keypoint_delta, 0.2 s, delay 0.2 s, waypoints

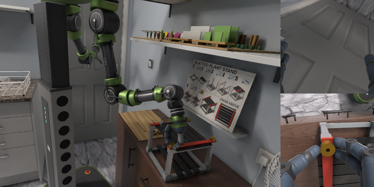R 184 459 689, -4 100 8, -42 -9 90, 23, tips 0 -20 145, 12 20 146, -12 19 147. L -469 360 1947, 1 88 48, -74 33 -59, 126, tips 0 75 145, 12 -74 147, -12 -74 147. Base. Camera 1471, 3 32 95, 100 -8 0

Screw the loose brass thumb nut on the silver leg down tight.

R497499500494498517519502482t500516494i500488496m500487496 L500500500500500500500500500 B500500500
